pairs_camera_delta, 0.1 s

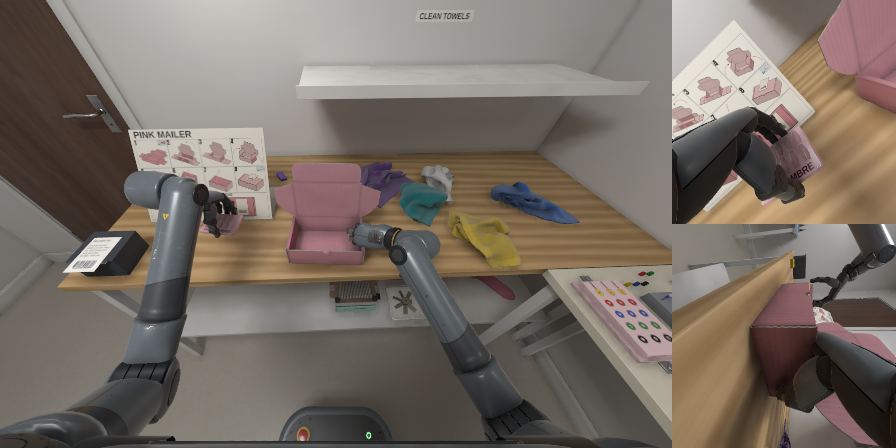R 78 35 712, -9 -11 99, -99 -14 -10, 5, tips 14 36 122, 24 57 123, 6 59 125, -14 43 57. L -328 -5 651, 0 70 72, -10 71 -69, 71, tips 17 -5 124, 28 -92 125, 6 -92 125, -17 -92 121. Base. Head 0 46. Camera 563, 0 -70 -72

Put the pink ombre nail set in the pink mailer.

R: position x=+1 y=+4 z=+5 rotation rx=-0.1 ry=+0.0 rz=+0.0 grip=-5 thumb thumb_x=+2 thumb_y=+8 thumb_z=-3 index index_x=+0 index_y=-3 index_z=-1 middle middle_x=+0 middle_y=-8 middle_z=-3 ring ring_x=+0 ring_y=+0 ring_z=+1 | L: position x=+52 y=+5 z=-3 rotation rx=-0.5 ry=-0.3 rz=-0.4 grip=-15 thumb thumb_x=+1 thumb_y=-11 thumb_z=+0 index index_x=+0 index_y=+6 index_z=+1 middle middle_x=+0 middle_y=+3 middle_z=+0 ring ring_x=+0 ring_y=+1 ring_z=+0 | base forward=+0 left=+0 turn_left=+0.0 | head pan=-0.1 tilt=+0.0
